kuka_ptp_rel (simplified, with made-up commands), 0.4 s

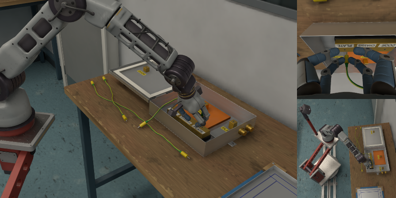R joints 93 40 87 29 40 -159, 330 -701 82, 30 -30 -91, 70 71 -1, 30, tips 18 -23 130, 18 23 131, -18 11 147, -18 -11 147. Torso joints 404. Base. Camera -618 -659 758, 84 12 -54, 15 -99 2

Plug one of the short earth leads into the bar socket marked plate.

PTP_REL {A1 0.38, A2 0.61, A3 -0.63, A4 0.61, A5 0.46, A6 -0.60}
GRIP(30.1)
